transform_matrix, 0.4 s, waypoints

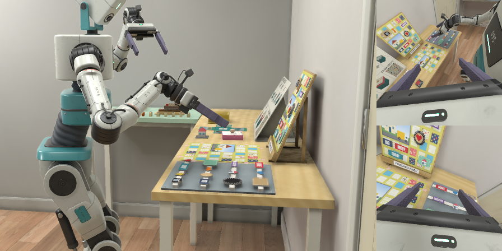R 514 -333 960, 81 -22 -54, -16 -97 15, 128. L 316 153 1198, 27 -71 -65, -94 -33 -3, 128. Base. Camera 110 -1852 1236, 18 97 -18, 98 -18 0
right matrix: 0.561 -0.163 0.811 0.514 0.037 -0.975 -0.221 -0.333 0.827 0.154 -0.541 0.960; gripper: 0.128
left matrix: 0.200 -0.942 0.268 0.316 -0.623 -0.333 -0.707 0.153 0.756 -0.025 -0.654 1.198; gripper: 0.128
base: 0.000 0.000 0.000

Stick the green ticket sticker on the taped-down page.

right matrix: 0.718 -0.311 0.622 0.475 -0.234 -0.950 -0.205 -0.336 0.655 0.002 -0.755 0.941
left matrix: 0.201 -0.943 0.267 0.316 -0.623 -0.333 -0.708 0.153 0.756 -0.024 -0.654 1.198
